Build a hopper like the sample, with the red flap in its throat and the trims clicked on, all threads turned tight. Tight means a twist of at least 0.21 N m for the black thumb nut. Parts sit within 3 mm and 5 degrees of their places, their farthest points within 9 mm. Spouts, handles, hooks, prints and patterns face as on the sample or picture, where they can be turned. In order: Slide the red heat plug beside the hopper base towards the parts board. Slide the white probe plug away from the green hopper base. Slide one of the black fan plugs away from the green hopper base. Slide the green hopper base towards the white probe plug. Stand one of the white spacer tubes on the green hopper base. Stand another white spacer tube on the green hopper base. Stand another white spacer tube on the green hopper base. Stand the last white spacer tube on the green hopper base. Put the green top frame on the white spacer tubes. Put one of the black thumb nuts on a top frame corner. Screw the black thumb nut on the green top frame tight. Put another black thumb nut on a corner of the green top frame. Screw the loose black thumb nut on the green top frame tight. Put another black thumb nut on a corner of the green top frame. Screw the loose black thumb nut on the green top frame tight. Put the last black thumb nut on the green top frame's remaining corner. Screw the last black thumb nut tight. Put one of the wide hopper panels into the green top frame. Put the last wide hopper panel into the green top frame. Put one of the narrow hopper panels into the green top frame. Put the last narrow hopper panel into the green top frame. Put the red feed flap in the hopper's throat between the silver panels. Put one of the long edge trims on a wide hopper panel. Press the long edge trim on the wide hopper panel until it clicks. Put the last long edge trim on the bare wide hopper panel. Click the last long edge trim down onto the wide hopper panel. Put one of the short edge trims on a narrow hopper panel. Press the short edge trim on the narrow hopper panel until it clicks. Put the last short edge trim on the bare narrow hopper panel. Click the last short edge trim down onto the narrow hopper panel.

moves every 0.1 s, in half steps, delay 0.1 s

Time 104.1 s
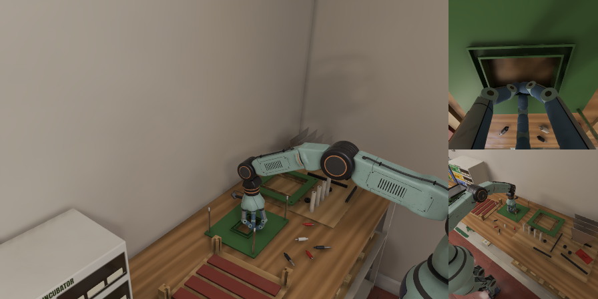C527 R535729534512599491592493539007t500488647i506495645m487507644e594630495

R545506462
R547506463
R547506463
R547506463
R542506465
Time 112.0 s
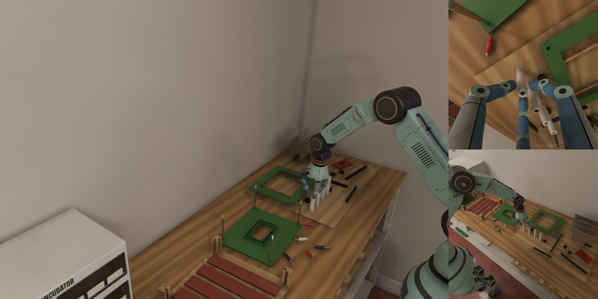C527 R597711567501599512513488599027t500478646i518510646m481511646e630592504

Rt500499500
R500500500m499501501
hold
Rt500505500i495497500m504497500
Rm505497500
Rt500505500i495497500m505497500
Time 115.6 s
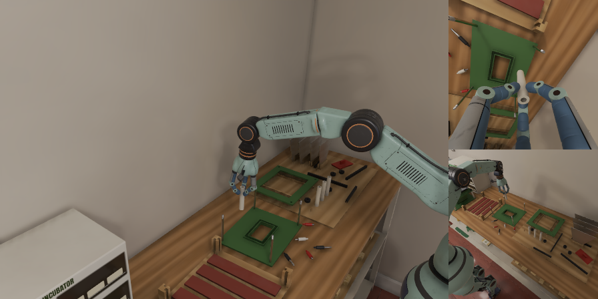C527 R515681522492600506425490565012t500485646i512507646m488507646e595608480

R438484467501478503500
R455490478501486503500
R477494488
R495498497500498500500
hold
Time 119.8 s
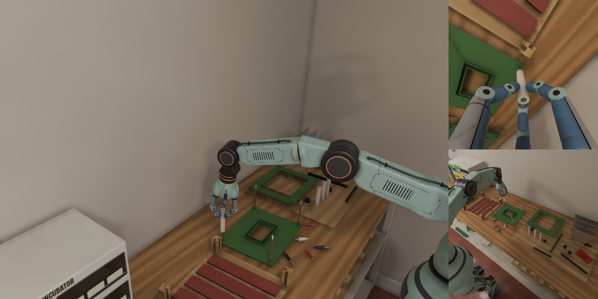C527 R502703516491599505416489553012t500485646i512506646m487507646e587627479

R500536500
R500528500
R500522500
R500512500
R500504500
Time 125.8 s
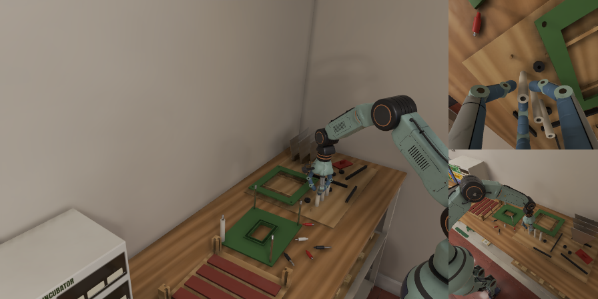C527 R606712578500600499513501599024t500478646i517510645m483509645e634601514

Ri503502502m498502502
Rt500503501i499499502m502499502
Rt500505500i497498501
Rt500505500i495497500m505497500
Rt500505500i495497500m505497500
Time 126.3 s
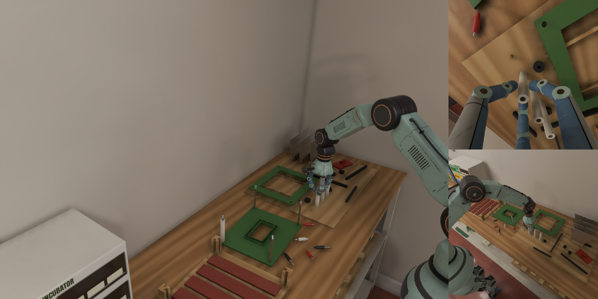C527 R606712578500600499513501599019t500482647i515509647m485509647e634601514

Rt500505500i495497500m505497500
Rt500501500i498499499m502499499
Rt500504498i494496496m507496496
Rt500507495i490494493m511494493
R500498500t500509495i488493493m512493493
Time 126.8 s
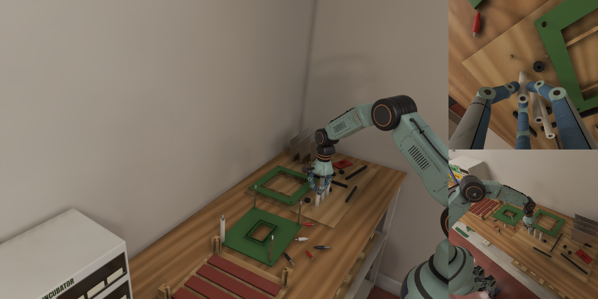C527 R606712578500600499513501599013t500485647i512507647m488507647e634601514

R500484500i489494494
R500470500m510494494
R500460500
R498458495500498500500
R493464479500494500500
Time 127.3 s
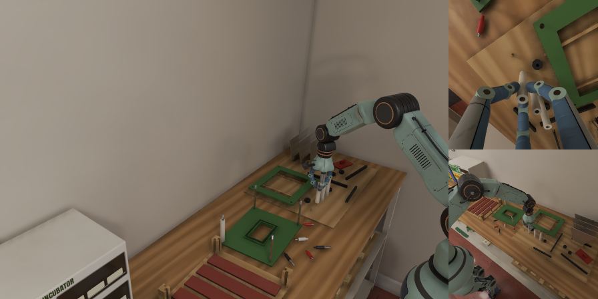C527 R606706578500600499512501599012t500485646i512507646m488507646e636596511

R487472458498490499500
R480476432498482499500
R472476412500478500500
R469478404500476500500
R470478403498476499500
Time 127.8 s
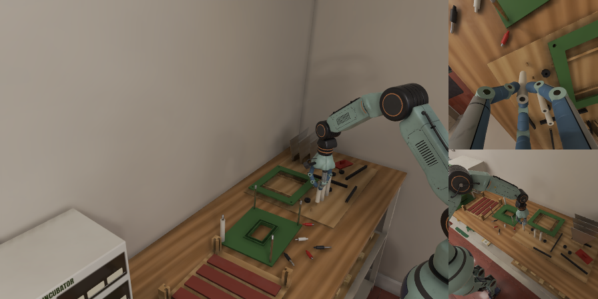C527 R600698561500600500498500600012t500485646i512507646m488507646e634584498

R468478402498476499500
R464478402497474501500
R458478405499474502500
R453478410500474500500
R448476412498474499500
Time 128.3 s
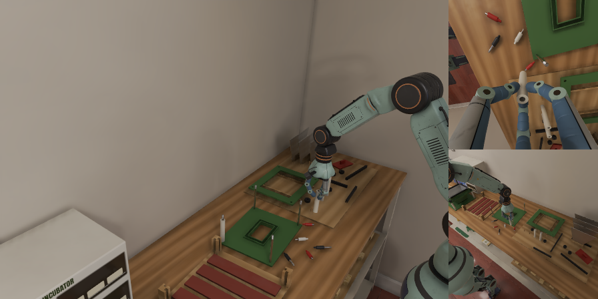C527 R591692535500600500474500596012t500485646i512507646m488507646e633574482

R444476414498474499500
R435476419497474501500
R431478423497474501500m510493494
R426478430497474501500
R422476432500474500500
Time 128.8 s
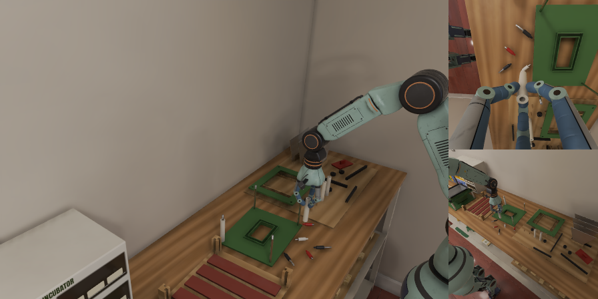C527 R574686512500600499451501587012t500485646i512507646m488507646e629571471

R418478435500476500500
R417478437497476501500
R420480440497476501500
R426480443499476502500
R442484455499482502500
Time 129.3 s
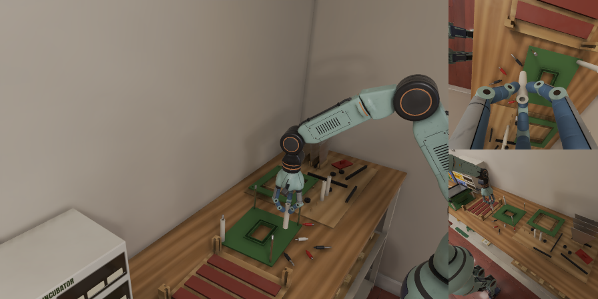C527 R552680495501600499432501573012t500485646i512507646m488507646e620575465

R461490472500488500500
R478494485
R494498495499498502500
hold
hold
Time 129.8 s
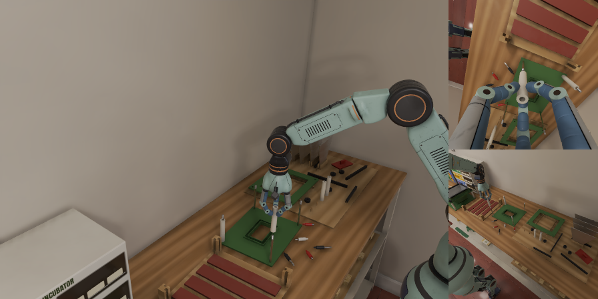C527 R545678489500600499426501567012t500485646i512507646m488507646e617576464

hold
hold
hold
R500510500
R498518499
R498518499
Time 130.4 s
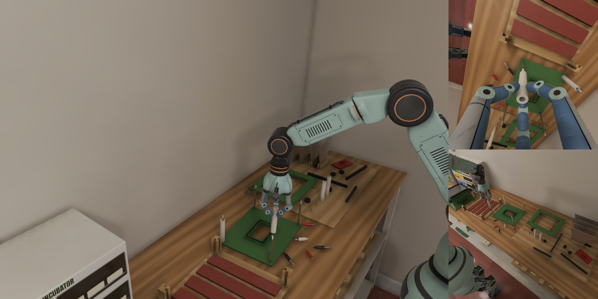C527 R545680489500600499426501567012t500485646i512507646m488507646e617576464

R498512499
R500508500
R500508500500498500500t500509496i490494495m509492495
R500508500501486498500
R500506500501474498500
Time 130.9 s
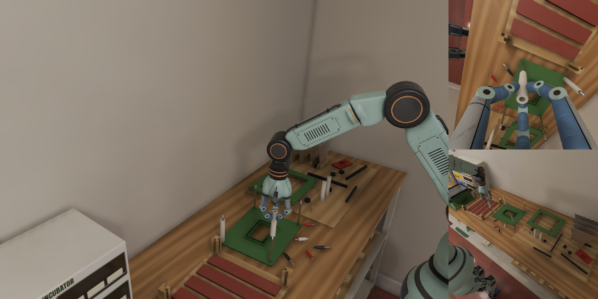C527 R545683489501600499423501564012t500485646i512507646m487506647e615578465

R500504500500468500500
R500504500500464500500
R500506500500462500500i491494495m511493494
R500508500500466500500
R500510500500480500500
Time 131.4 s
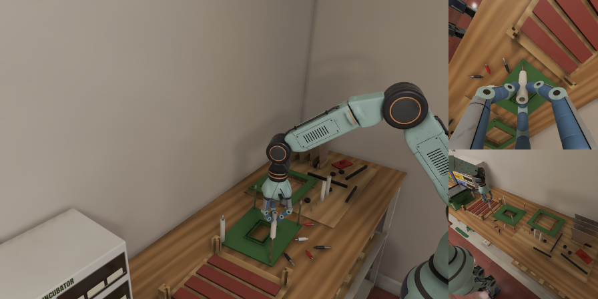C527 R545684489501600500407501536012t500485646i512507646m487506647e615578465

R500512500
R500512500500512500500
R500510500500528500500
R500508500500534500500
R500506500500536500500
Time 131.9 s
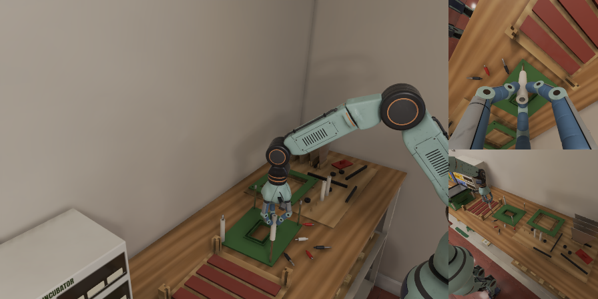C527 R545687489501600500412501548012t500485646i512506646m488506647e614579465

R500508500500536500500
R500508500500534500500
R502510501500522500500
R502510501
hold
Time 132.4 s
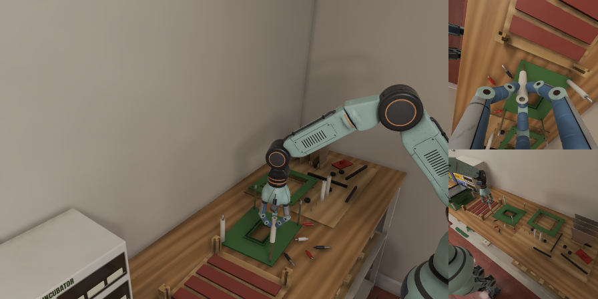C527 R545689489501600499426501567012t500485646i512506646m488506647e613580466

hold
hold
R498518499
R498536499
R500548500
R500552500
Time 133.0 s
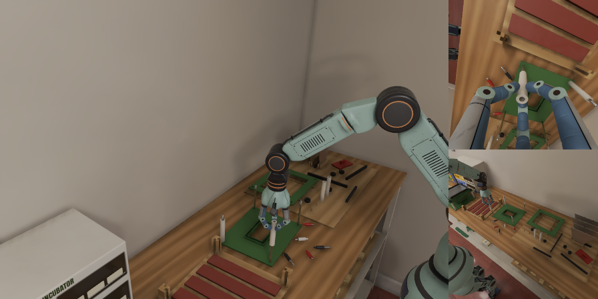C527 R545695489501600499426501567012t500485646i512506646m488506647e610582467

R500554500
R500554500
R500546500
R500538500
R500530500
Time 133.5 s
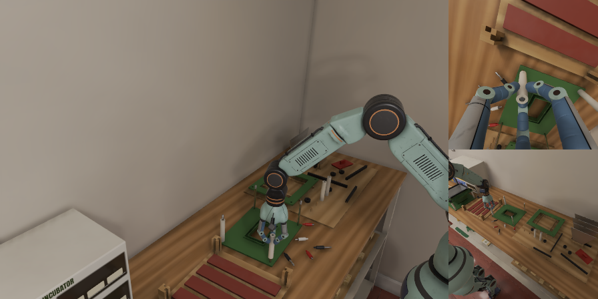C527 R545708489501600499426501567012t500485646i512506646m488506647e604589469

R500522500
hold
R500504500
hold
R500500500
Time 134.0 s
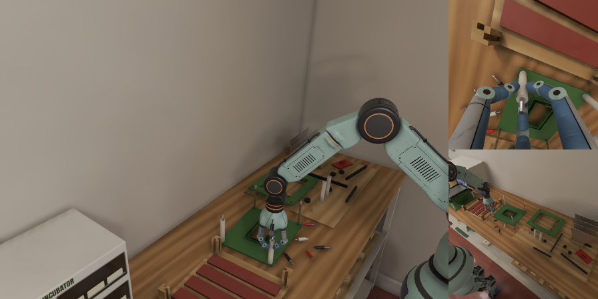C527 R545712489501600499426501567012t500485646i512506646m488506647e603590469

Rt500507497i494495497m508495496
Rt500502499i498498499m503498499
Rt500499500i501501500m499500500
Rt500497500i502502500m497501500
Rt500495500i504503500m496502500
Rt500489500i510506500m489507500
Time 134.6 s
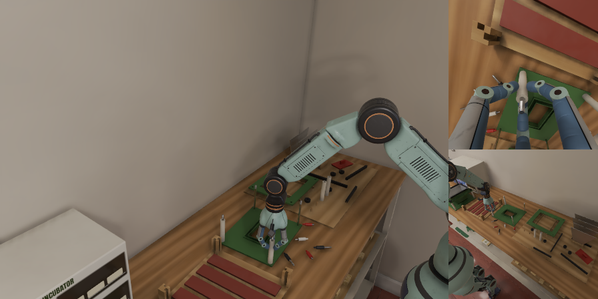C527 R545712489501600499426501567019t500481647i514508647m485508647e603590469

Rt500493500i508505500m492506500
hold
Rm499501500
hold
R500496500
R500480500
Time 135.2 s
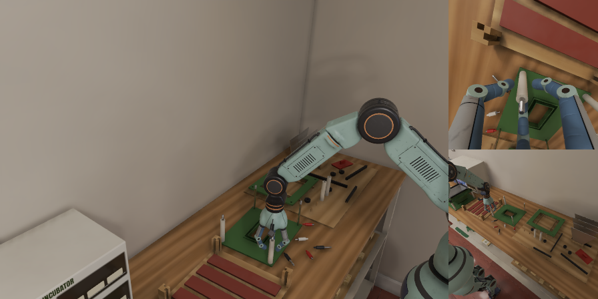C527 R544712489501600499426501567036t500474647i522513647m478513647e603590469

R500462500
R500446500
R500434500
R500430500
R504430504
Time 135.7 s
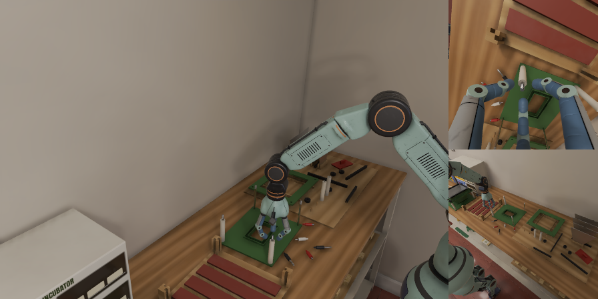C527 R545697489501600500426501567036t500474647i522513647m478513647e610583467

R522442529500508500500
R540460558503518499500
R555484579505522498500
R561504588507524499500
R563512589507524499500
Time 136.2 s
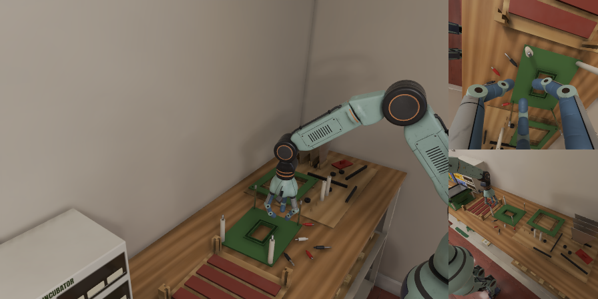C527 R556688505501600502437499578036t500474647i522513647m478513647e619577471

R561512588507524499500
R562512587508524502500
R562514587508524502500
R563512589508526502500
R561512588508526502500
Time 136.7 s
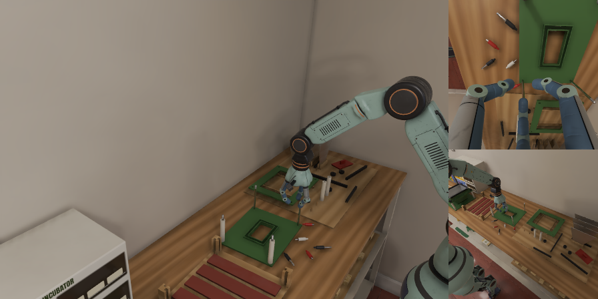C527 R573692530501600508457493590036t500474647i522513647m478513647e625577480

R560512586509524500500
R562512587507524499500
R561512588508524502500
R561512588507524504500
R562512587507524504500
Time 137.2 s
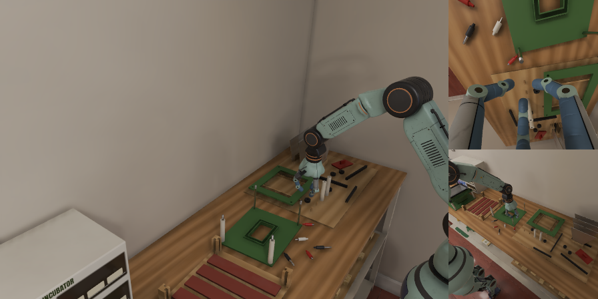C527 R590695554502599514480487597036t500474647i522513647m478513647e630581491

R562512587510524503500
R562514587510524503500
R562512587507524504500
R560512586507522504500
R556510581507520504500
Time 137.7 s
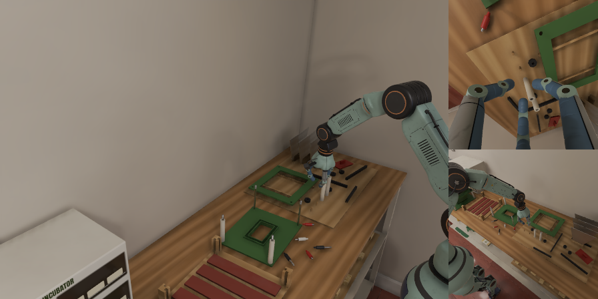C527 R607699578503598520502480598036t500474647i522513647m478513647e636587503

R544508564507518504500
R531506545505512503500
R514502521504506502500
R504500504
R500500500
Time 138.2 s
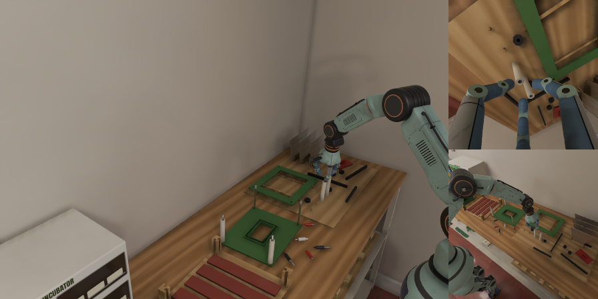C527 R614700589502597523513477596036t500474647i522513647m478513647e639591508

hold
hold
hold
R500516500t500502499i498499499m503498499
R500534500t500505498i493496497m507496497
R500542500t500501500i498499499m502499499
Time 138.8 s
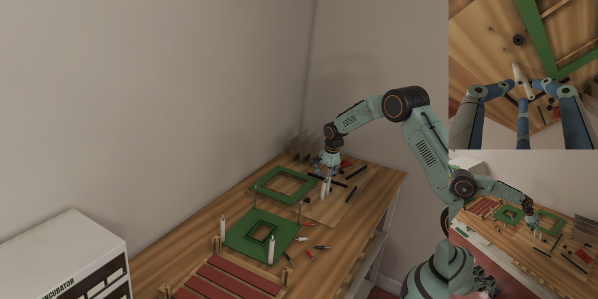C527 R614704589502597523513477596030t500476646i520512646m481511646e638593509

R500538500t500503500i496498499m504498499
R501536498t500505498i494496497m507496497
R501532498t500499500i501500501m500500501
R500520500t500502500i498499500m502499500
Rt500498502i503502502m498501502
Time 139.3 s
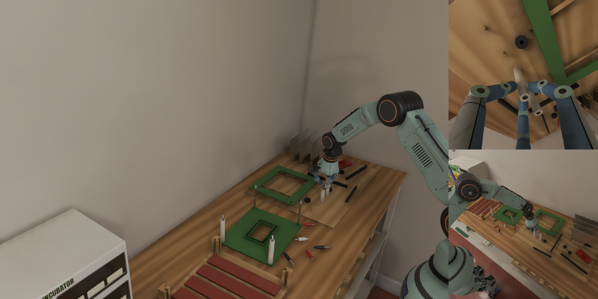C527 R614712589503597523512477596023t500479645i517509645m484509645e637597512

Rt500503499i497499499m503498499
Rt500499501i503502502m496502502
Rt500503501i499499502m502499501
hold
Rt500504500i496498500m504498500
Rt500505500i495497500m504498500
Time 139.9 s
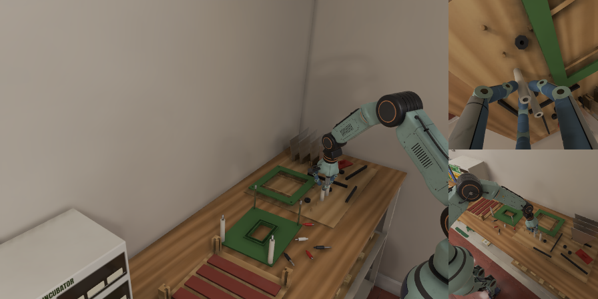C527 R614712589502597523512477596018t500482647i515509647m486508646e637597512

Rt500505500i495497500m504498500
Rt500499500i498499500m500499500
Rt500503498i495497497m505497497
Rt500507497i492495495m509495495
R500498500t500510495i489494493m512494493
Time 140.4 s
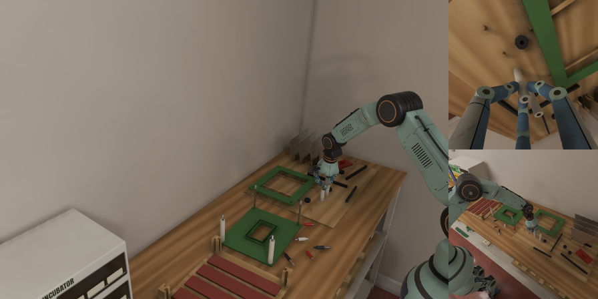C527 R614712589502597523512477596014t500484647i513507647m488507646e637597512

R500484500t500509496i490494494m511494494
R500468500
R500460500m510493494
R494458499
R476462495500496500500
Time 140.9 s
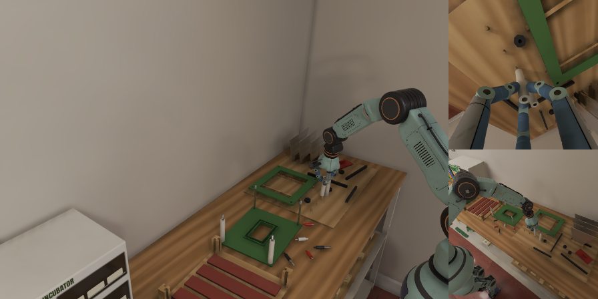C527 R613704589502597523512476596012t500485646i512507646m488507646e638593509

R453466488500492500500
R427468481500488500500
R407470476498486499500
R397470474498484499500
R397468474500482500500
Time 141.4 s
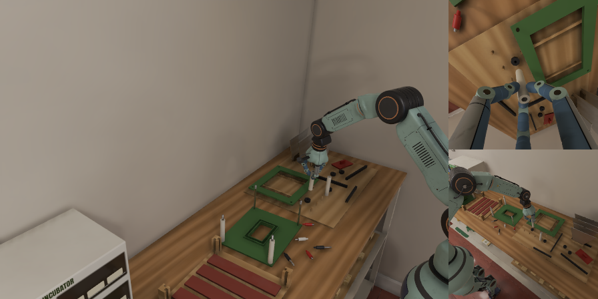C527 R593695583500597523501477597012t500485646i512507646m488507646e631592504

R399468474500484500500
R401470475500484500500
R399470474499484502500
R399468474499484502500
R399468474500484500500
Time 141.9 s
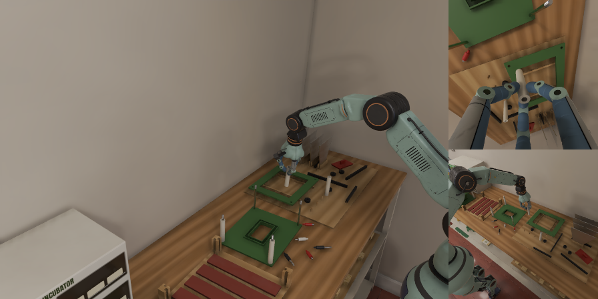C527 R565686576497597522486477596012t500485646i512507646m488507646e620596500

R399468474502484501500
R401470475502484501500
R409472477500484500500m509493495
R427478481499488502500
R450486489501492503500
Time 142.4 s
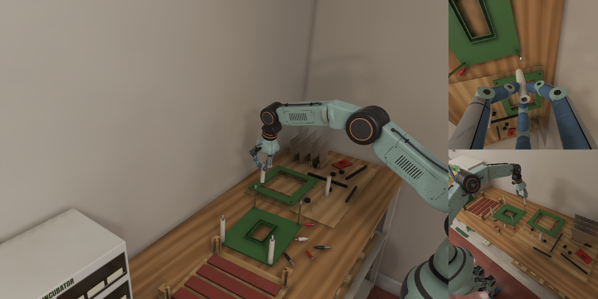C527 R540679569494597522472477593012t500485646i512507646m488507646e608607498

R474492494
R492498498500498500500
hold
R502500501
hold
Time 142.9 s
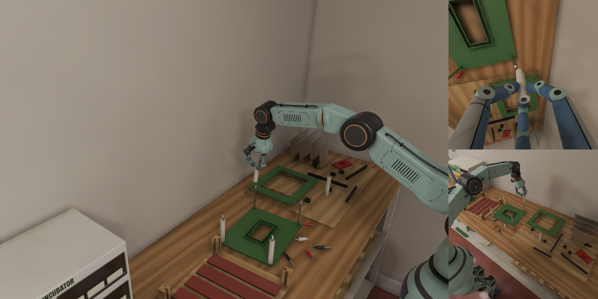C527 R536678568493597522470477593012t500485646i512507646m488507646e606610498

hold
hold
R499508502494500499500
R500514504488500496500
R499516506488500496500
R498512504490500497500i491495496
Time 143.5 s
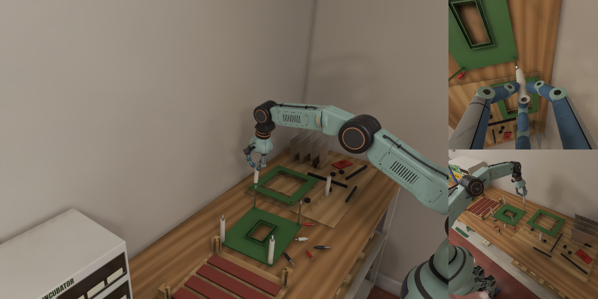C527 R536679569494598517470482594012t500485646i512507646m488507646e605617501

R500512500
R500512500498498499500
R501508498498486499500
R500506500500474500500
R500504500500468500500
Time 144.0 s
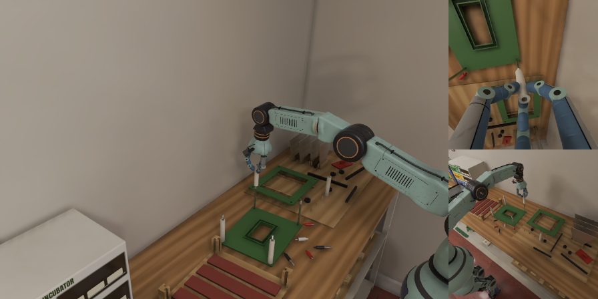C527 R536682569494599513463486592013t500485646i512507646m488507646e604621503

R502504501500464500500
R502506501500464500500
R500506500500466500500
R500510500500478500500
R500514500500496500500
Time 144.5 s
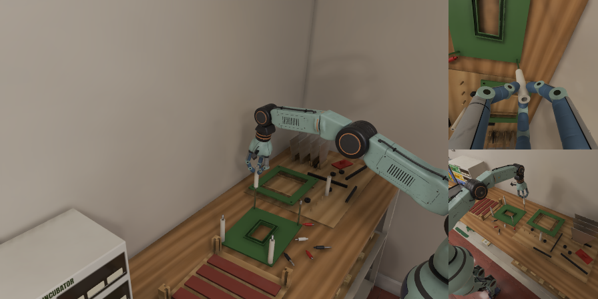C527 R536684569490599510436486576013t500485646i512507646m488507646e605619503

R500512500500514500500
R500510500500526500500
R500506500500532500500
R500506500500536500500
R498510499500538500500
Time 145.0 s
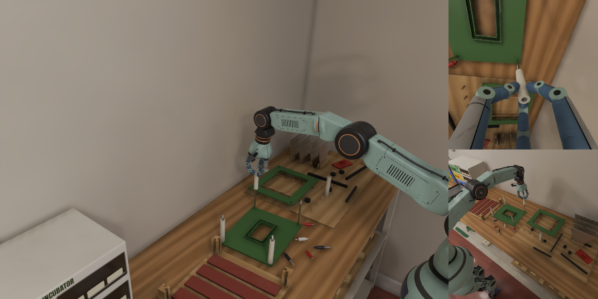C527 R536686569493599512451486586013t500485646i512507646m488507646e604620503

R498508499500534500500
R500508500500520500500
R500508500500508500500t500509495m509493495
R500506500
hold
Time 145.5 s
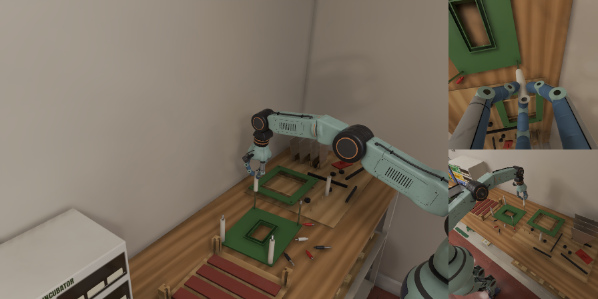C527 R536689569495599513470486594013t500485646i512507646m488507646e603623503

hold
hold
R500518500
R500536500
R500548500i492494495
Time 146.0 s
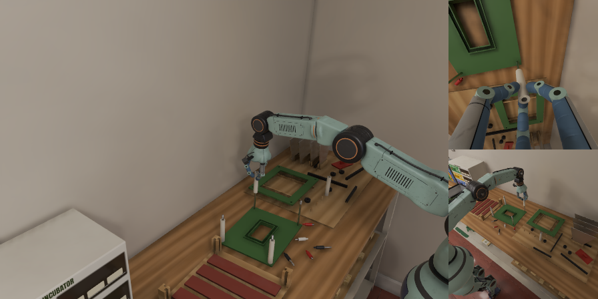C527 R536693569495599513470486594013t500485646i512507646m488507646e603624503

R500554500
R500554500
R500552500
R500548500
R500538500
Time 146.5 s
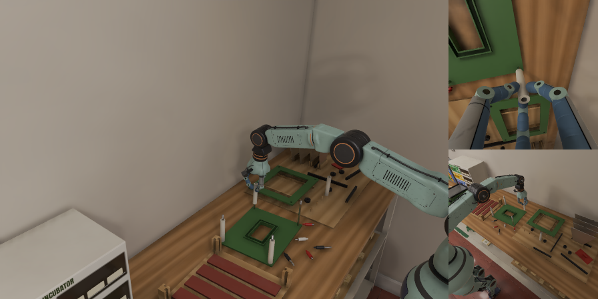C527 R536707569496599513470486594013t500485646i512507646m488506646e602629504

R500528500
R500522500
R500512500
hold
hold
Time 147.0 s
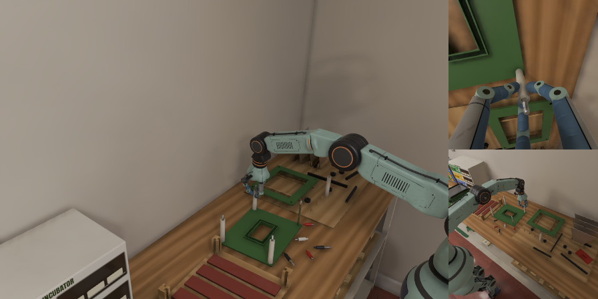C527 R536712569495599513470486594013t500485646i512507646m488507646e602631504

Rt500505498i496497498m505497498
Rt500501500i499500500m501500500
Rt500498500i502501500m498501500
Rt500496500i503502500m496502500
Rt500490500i509505500m490505500
Rm491505500
Rt500495500
Ri503502500
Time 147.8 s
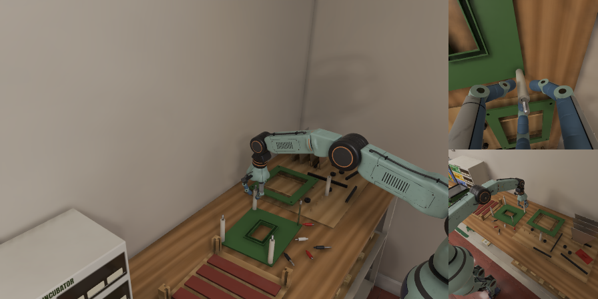C527 R536712569495599513470486594033t500474647i521512646m479512646e602631504

R500488500
R500470500
R500452500
R500440500
R512442504500502500500
